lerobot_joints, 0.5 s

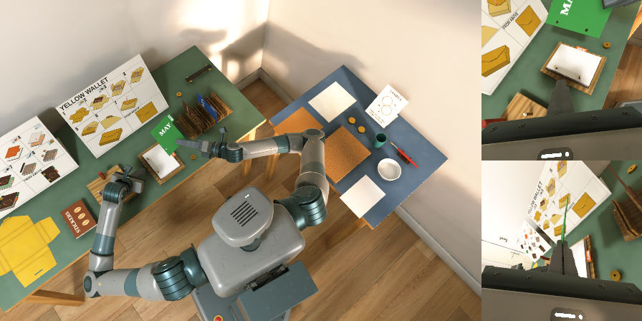R joints 46 39 -73 122 -1 -39 -53, 623 9 145, 70 66 -26, 8 -43 -90, 1. L joints 24 41 -24 121 -126 77 -1, 599 206 81, 47 -45 -76, -69 -72 0, 0. Torso joints 695. Base. Camera -106 152 1628, 33 -21 -92, -48 -88 3
{"right_j1.pos": 46.4, "right_j2.pos": 38.7, "right_j3.pos": -73.1, "right_j4.pos": 122.2, "right_j5.pos": -1.2, "right_j6.pos": -39.2, "right_j7.pos": -52.6, "right_grip.pos": 1, "left_j1.pos": 24.3, "left_j2.pos": 41.2, "left_j3.pos": -24.3, "left_j4.pos": 121.2, "left_j5.pos": -125.9, "left_j6.pos": 77.4, "left_j7.pos": -0.9, "left_grip.pos": 0, "t1.pos": 695.4, "forward.pos": 0.0, "left.pos": 0.0, "turn_left.pos": 0.0}

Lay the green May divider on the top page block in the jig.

{"right_j1.pos": 20.6, "right_j2.pos": 25.5, "right_j3.pos": -57.9, "right_j4.pos": 109.6, "right_j5.pos": -22.4, "right_j6.pos": -18.1, "right_j7.pos": -40.9, "right_grip.pos": 0, "left_j1.pos": 24.2, "left_j2.pos": 41.2, "left_j3.pos": -24.3, "left_j4.pos": 121.2, "left_j5.pos": -125.9, "left_j6.pos": 77.3, "left_j7.pos": -0.9, "left_grip.pos": 0, "t1.pos": 695.5, "forward.pos": 0.1, "left.pos": 0.0, "turn_left.pos": 0.0}
